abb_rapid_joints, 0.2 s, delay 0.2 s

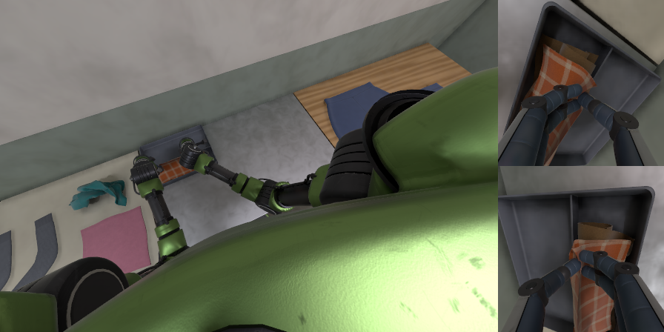R joints -40 11 89 -36 -54 -138, 563 79 90, 30 1 -95, -95 -12 -30, 0, tips 0 -9 145, 12 6 147, -12 7 147. L joints 4 -5 108 -17 -48 -153, 557 273 90, 30 0 -95, 87 40 28, 0, tips 0 4 146, 12 -7 147, -12 -7 147. Torso joints 680. Base. Head -24 67. Camera 85 -22 861, 35 -16 -92, -40 -91 0
T_ROB_R: MoveAbsJ [-39.8,10.9,89.1,-36.2,-53.6,-138.4], vmax, fine, tool0;
T_ROB_R: g_MoveTo 0.0;
T_ROB_R: Set_thumb [0.0,-8.6,145.5];
T_ROB_R: Set_index [11.5,6.1,146.7];
T_ROB_R: Set_middle [-11.5,7.0,146.6];
T_ROB_L: MoveAbsJ [3.6,-5.0,107.9,-16.5,-48.4,-152.6], vmax, fine, tool0;
T_ROB_L: g_MoveTo 0.0;
T_ROB_L: Set_thumb [0.0,4.2,145.7];
T_ROB_L: Set_index [11.5,-7.1,146.7];
T_ROB_L: Set_middle [-11.5,-6.8,147.1];
Set_torso [679.7];
Set_base [0.0,0.0,0.0];
Set_head [-23.8,67.4];

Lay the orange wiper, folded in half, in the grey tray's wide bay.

T_ROB_R: MoveAbsJ [-35.4,18.7,73.2,-41.7,-41.5,-133.4], vmax, fine, tool0;
T_ROB_R: Set_thumb [0.0,14.7,132.9];
T_ROB_R: Set_index [11.5,-12.0,137.9];
T_ROB_R: Set_middle [-11.5,-10.3,138.5];
T_ROB_L: MoveAbsJ [3.3,3.7,93.2,-20.2,-38.6,-147.6], vmax, fine, tool0;
T_ROB_L: Set_thumb [0.0,-19.0,131.9];
T_ROB_L: Set_index [11.5,10.3,138.2];
T_ROB_L: Set_middle [-11.5,12.0,137.7];
Set_base [0.0,-0.2,0.0];
Set_head [-23.7,67.2];
